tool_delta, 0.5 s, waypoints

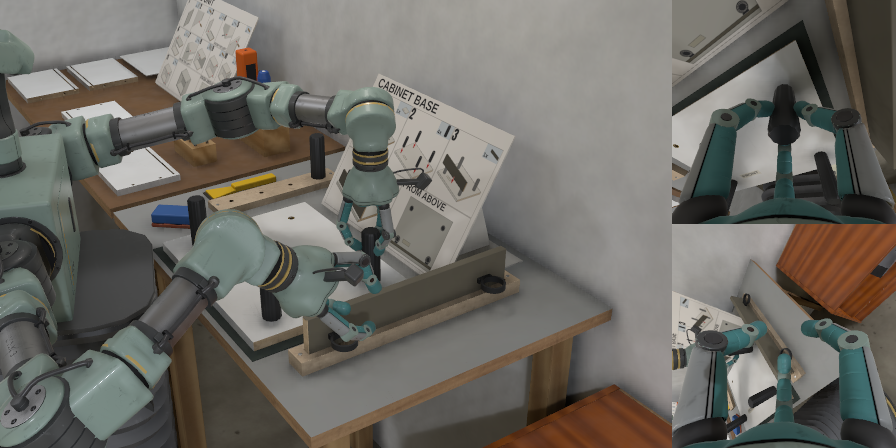R 14 654 1003, 64 64 42, -54 77 -35, 46, tips 0 -31 147, 27 15 147, -26 16 147. L 41 758 1363, 0 100 0, 54 0 -84, 27, tips 0 21 146, 18 -10 146, -20 -10 146. Base. Camera 858, -1 47 88, 100 3 0

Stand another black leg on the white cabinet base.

R500500500500500500499i500499500m500500500 L500498502500500541508t500505501i504498501m496498500 B500500500
